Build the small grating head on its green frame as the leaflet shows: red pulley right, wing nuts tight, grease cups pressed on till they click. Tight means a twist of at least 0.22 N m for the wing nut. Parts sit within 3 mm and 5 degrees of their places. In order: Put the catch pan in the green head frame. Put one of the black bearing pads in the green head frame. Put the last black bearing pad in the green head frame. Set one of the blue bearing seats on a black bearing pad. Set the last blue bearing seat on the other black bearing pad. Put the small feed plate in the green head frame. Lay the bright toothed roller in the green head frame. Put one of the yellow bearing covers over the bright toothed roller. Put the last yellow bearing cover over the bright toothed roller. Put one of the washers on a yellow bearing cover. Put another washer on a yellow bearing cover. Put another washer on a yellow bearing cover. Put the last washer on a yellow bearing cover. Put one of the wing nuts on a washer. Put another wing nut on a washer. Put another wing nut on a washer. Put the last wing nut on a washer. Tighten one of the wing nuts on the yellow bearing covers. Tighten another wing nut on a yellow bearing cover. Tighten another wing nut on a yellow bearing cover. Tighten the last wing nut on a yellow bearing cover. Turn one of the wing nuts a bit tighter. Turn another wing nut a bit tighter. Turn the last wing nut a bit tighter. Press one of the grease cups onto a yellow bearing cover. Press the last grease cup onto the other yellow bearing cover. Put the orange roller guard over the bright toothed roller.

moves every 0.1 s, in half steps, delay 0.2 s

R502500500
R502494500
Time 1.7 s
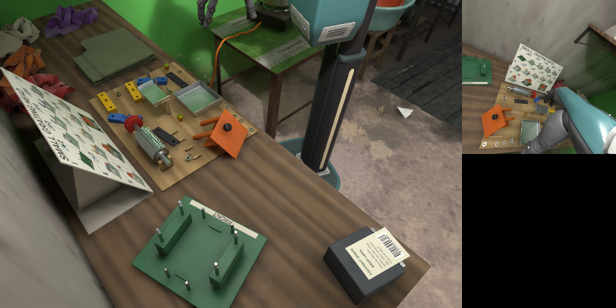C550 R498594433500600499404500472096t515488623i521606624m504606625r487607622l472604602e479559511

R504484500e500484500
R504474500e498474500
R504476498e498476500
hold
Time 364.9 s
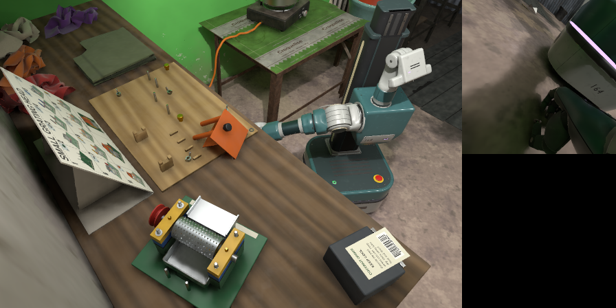C550 R557888538500600500600500505015t517526606i517568608m506543574r490540566l479539560e528766500

R512500502
R510500500
R506494500
R502488500
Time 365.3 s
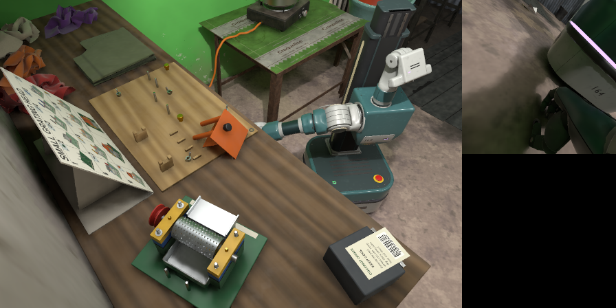C550 R559888538500600500600500505015t517526606i517568608m506543574r490540566l479539560e528766500

R500488500
R498490500
R492494500
R488496500
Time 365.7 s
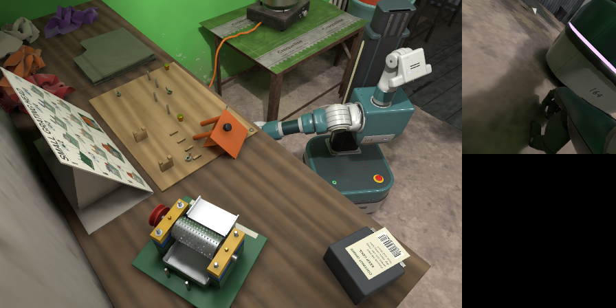C550 R560886538500600500600500505015t517526606i517568608m506543574r490540566l479539560e528764500

R488496500
R490494500
R492496500
hold
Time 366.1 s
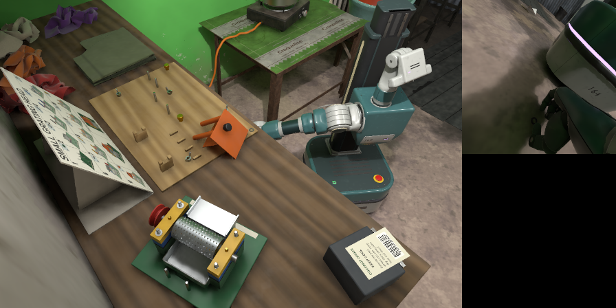C550 R557885538500600500600500505015t517526606i517568608m506543574r490540566l479539560e527764500

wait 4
R502500500
hold
hold
hold
R500502500
R500506498
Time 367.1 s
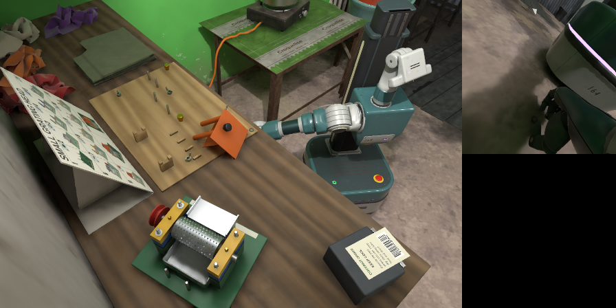C550 R557885538500600500600500505015t517526606i517568608m506543574r490540566l479539560e527763499

R502510498
R500512498
R500512500
R500510500
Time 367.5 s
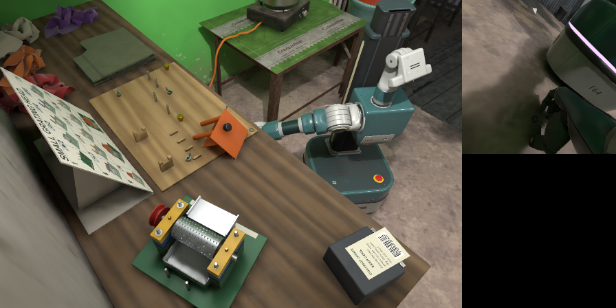C550 R557887538500600500600500505015t517526606i517568608m506543574r490540566l479539560e528764500

R500508500
R500506500
hold
R500502500
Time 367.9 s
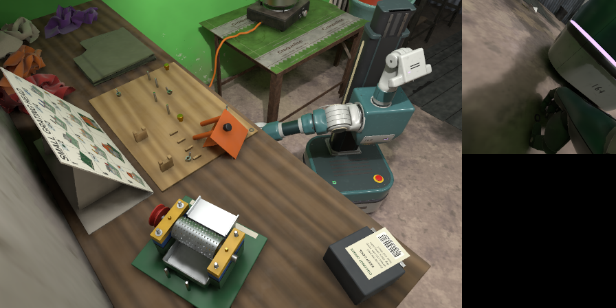C550 R557889538500600500600500505015t517526606i517568608m506543574r490540566l479539560e528766500

R500502500
R500502500
R500502500
R500500500
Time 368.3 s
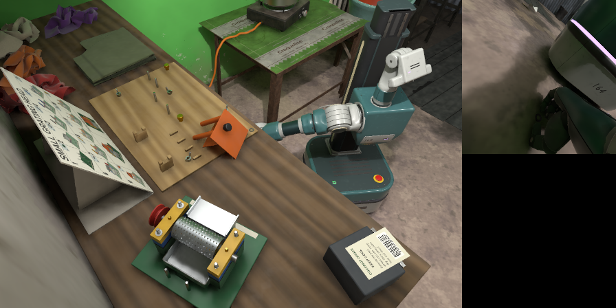C550 R557890538500600500600500505015t517526606i517568607m506543574r490540566l479539560e529767500

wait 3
Ri499500501
hold
hold
R500500500500500498500
R500500500500500496500
hold
R500502500
hold
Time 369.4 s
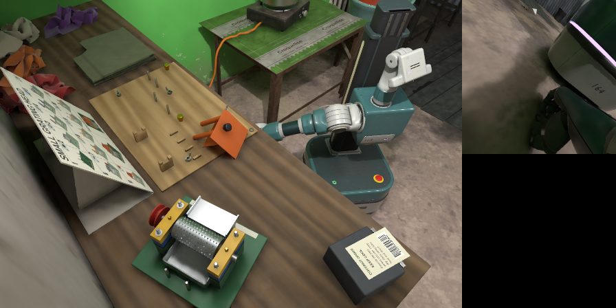C550 R557890538502600500600498505014t517526606i517568608m506543574r490540566l479539560e529768500

Ri500500501
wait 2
Rt500503500i500497500
Rt501505500i501495500
hold
R500500500i501495500
Ri500495500
Rt500501500i500495500
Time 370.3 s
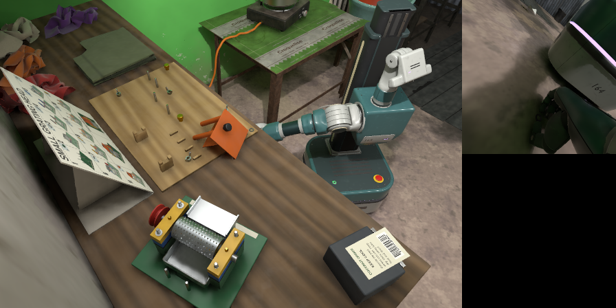C550 R557890538502600500600498505009t517530606i518564608m506543574r490540566l479539560e529768500

R500502500t500502500i500495500
Rt500503500i501495500
Rt500504500
Rt500500499i500499500
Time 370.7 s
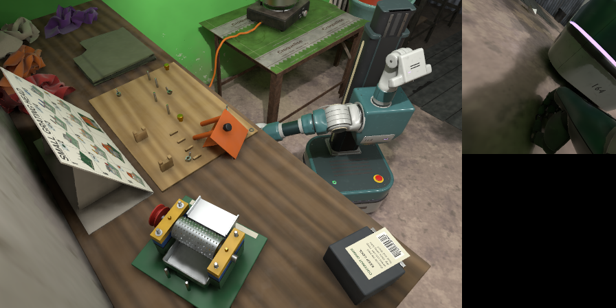C550 R557890538502600500600498505004t518532606i518559607m506543574r490540566l479539560e529768500

R500502500t500503498i500497498m500500498r500501498l500500498
R500500500t500504497i500495497m500500497r500500497l501500497
Ri501496498m500500497
R500500500t500505498i501494498m500500497r500500497l501501497
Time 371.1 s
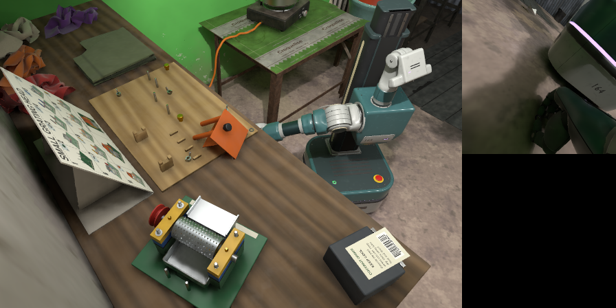C550 R557890538502600500600498505004t518532606i518558608m506543574r490540566l479539560e529768500

Rm500500497r500500497
Rm500500497l500500498
Rm500500497r499500497l500500498
R500500500
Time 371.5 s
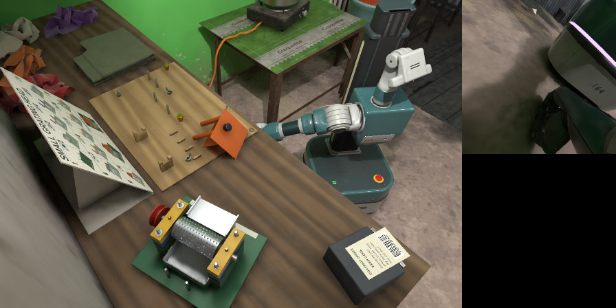C550 R557890538502600500600498505003t518533607i518558608m506544570r491540562l479540556e529768500

R500494500m500500497r500500497l500501498
R500488500
R500482500m500500497r500501498l500501498
R498474500
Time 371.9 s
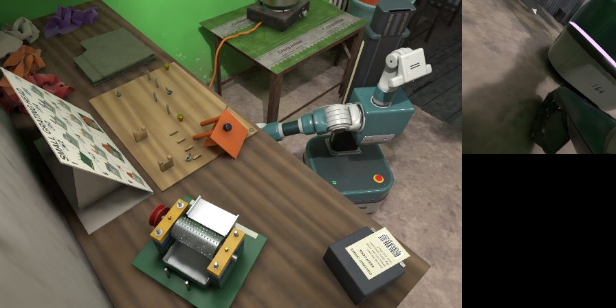C550 R557889538502600500600498505003t518533607i518558608m506544567r490540559l479540554e529767500

R500460500
R500454500m500501498r500501499l500501499
R500470500
hold
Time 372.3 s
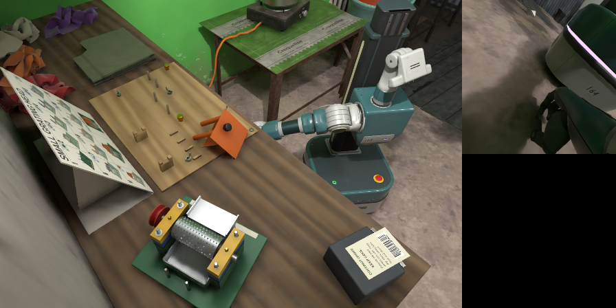C550 R557884538501600500600499505003t518533607i518558609m506544564r490541557l478541552e527762499

Rm500501500r499501499
hold
R502498500
R502494500
R500488500e500492500
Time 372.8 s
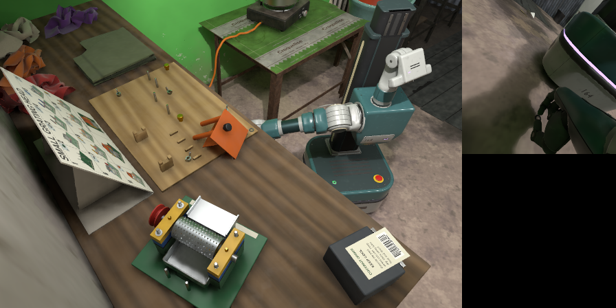C550 R557880538502600500600498505004t518533607i518558609m506545563r490542556l478542551e526759498

R500482500e502486500
R500478500e502480502
R500472500e502474502
R500464500e500466502
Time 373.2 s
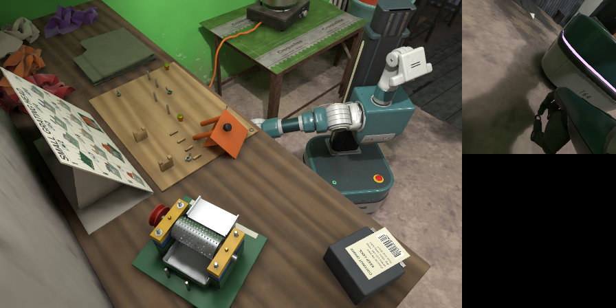C550 R557878538502600500600498505004t518533607i518558609m506545563r489542556l478542551e526757498

R500458500e500460500
R500452500e500456498
R500446498e498452496
R500450500e498454498
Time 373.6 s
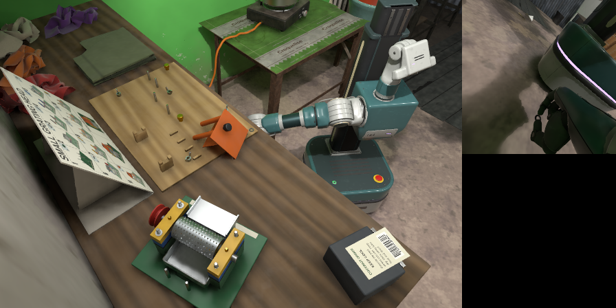C550 R557870538502600500600498505004t518533607i518558609m506545563r489542556l478542551e526750498

R502458502e500462500
R502460500e502464502
R500456500e500460500
R500462500e502464502
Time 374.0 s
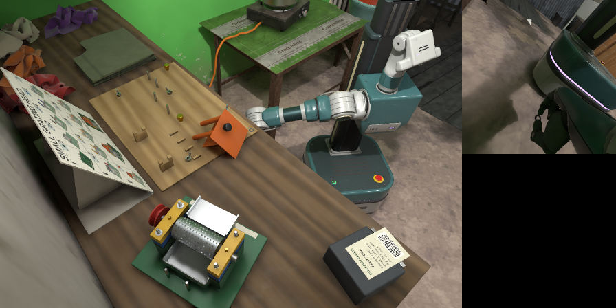C550 R557860538501600500600499505004t518533607i518558609m506545563r489542556l478542551e525739497

R502460500e502462502
R502456500e500458500
R500456500e500460500
R500460500e502464500
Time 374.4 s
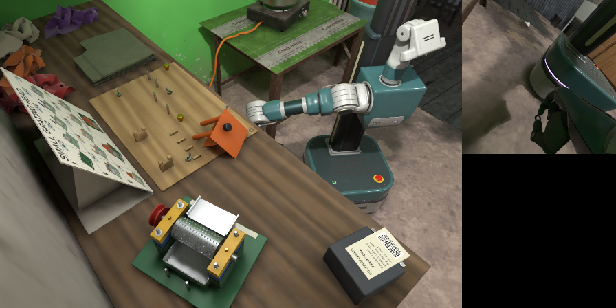C550 R557851538502600500600498505004t518533607i518558609m506545563r489542556l478542551e525731497

R500458500e502460502
R502454498e500458502
R500456500e500458500
R500460500e500462500
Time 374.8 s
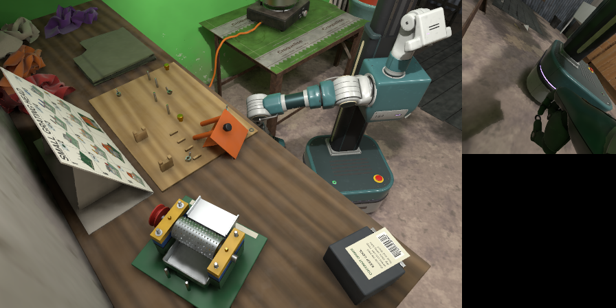C550 R557842538502600500600498505004t518533607i518558609m506545563r489542556l478542551e525722497

R500460500e500464500
R502462500e502466500
R502458500e502462502
R500454500e500456502
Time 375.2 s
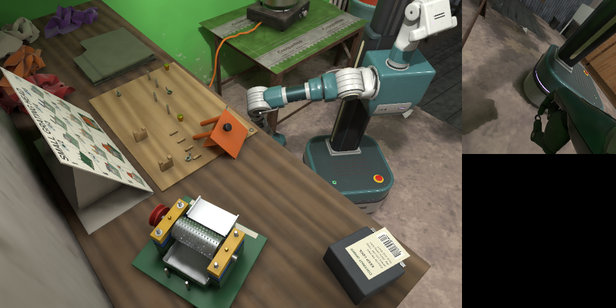C550 R557833538502600500600498505004t518533607i518558609m506545563r489542556l478542551e525713497

R500454500e500458500
R502458498e502462500
R502458498e502460502
R500454500e500458502
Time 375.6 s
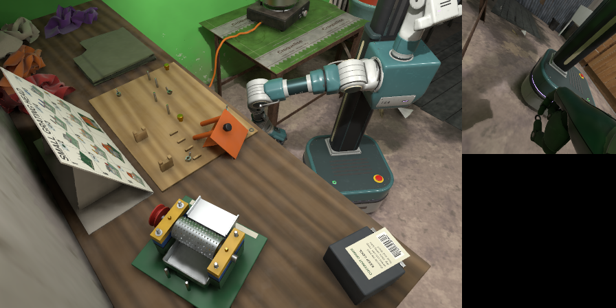C550 R557824538502600500600498505004t518533607i518558609m506545563r489542556l478542551e525703497

R500456500e500460500
R500456500e500460500
R502460500e502462502
R502456500e500458500
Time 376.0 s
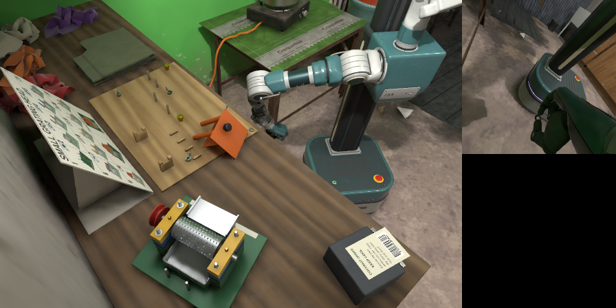C550 R557815538502600500600498505004t518533607i518558609m506545563r489542556l478542551e525694497

R502458500e500462500
R500462500e500464500
R500464500e502468502
R500458500e500460500
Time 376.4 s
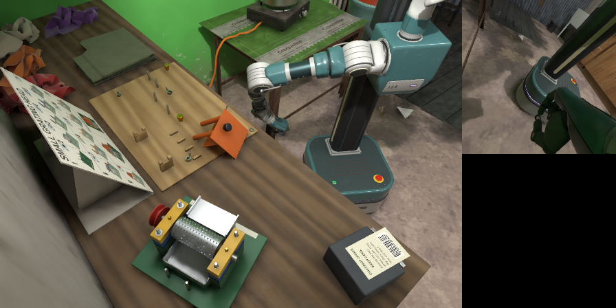C550 R557806538502600500600498505004t518533607i518558609m506545563r489542556l478542551e525685497

R502460498e500462500
R502464500e502466500
R502458500e502462500
R500452500e500456500
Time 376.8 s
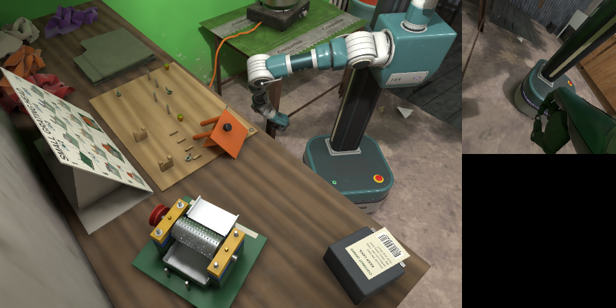C550 R557797538502600500600498505004t518533607i518558609m506545563r489542556l478542551e525677497

R500454498e500458500
R502458498e502462502
R502462500e502464504
R502468500e504470504
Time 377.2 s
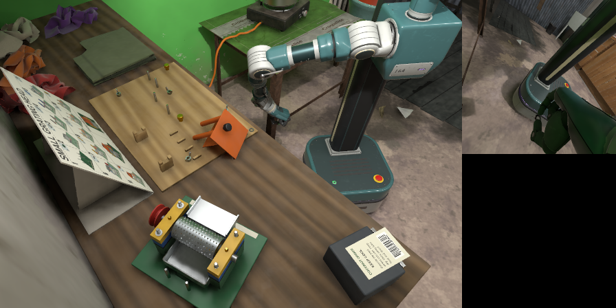C550 R557788538502600500600498505004t518533607i518558609m506545563r489542556l478542551e525668497

R502476500e504476502
R500482498e502484502
R500486500
hold
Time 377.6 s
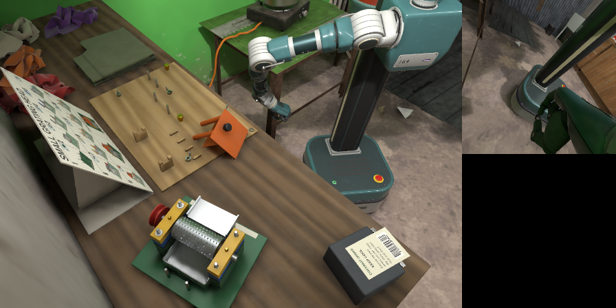C550 R557781538502600500600498505004t518533607i518558609m506545563r489542556l478542551e526661498

hold
hold
hold
R502492500e500496500
R502484500e500486500
